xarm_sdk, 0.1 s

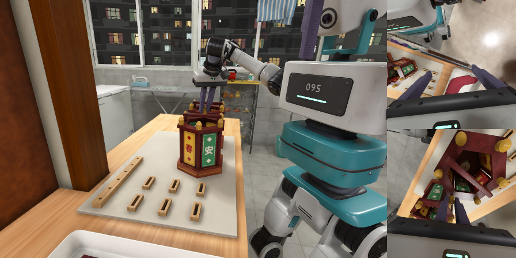R 353 -332 235, 1 -34 -94, 100 4 0, 20. L 330 201 455, 0 0 -100, 0 100 0, 128. Base. Camera 645 440 442, -28 -90 -34, -95 30 1
right.set_servo_cartesian([353.0, -331.9, 235.4, 179.9, 20.0, 92.1])
right.set_gripper_position(131)
left.set_servo_cartesian([329.9, 200.5, 454.7, -179.9, 0.0, -179.9])
left.set_gripper_position(850)
base.move(0.0, 0.0, 0.0)

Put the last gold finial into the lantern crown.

right.set_servo_cartesian([352.8, -331.2, 224.0, 179.9, 20.0, 92.1])
right.set_gripper_position(0)
left.set_servo_cartesian([330.1, 200.5, 454.6, -179.9, 0.0, -179.9])
base.move(0.1, 0.0, 0.0)
